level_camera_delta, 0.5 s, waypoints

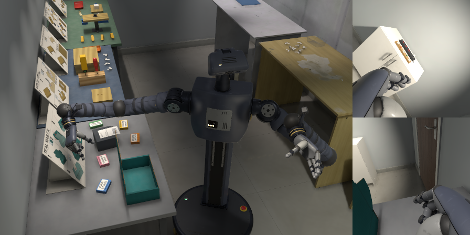R -427 1091 1247, 65 74 -14, -21 0 -98, 70, tips 15 -12 123, 15 104 124, 6 44 78, -10 40 68, -22 40 62. L 453 884 930, -55 9 -83, -83 -22 52, 96, tips 15 12 123, 21 -106 124, 4 -106 125, -13 -107 122, -28 -104 102. Base. Camera 1327, 0 59 81, 100 1 0

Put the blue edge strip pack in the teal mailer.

R502547497500500500487t500511503i500489502m500500495r500501497l501500497 L500500500 B500500500
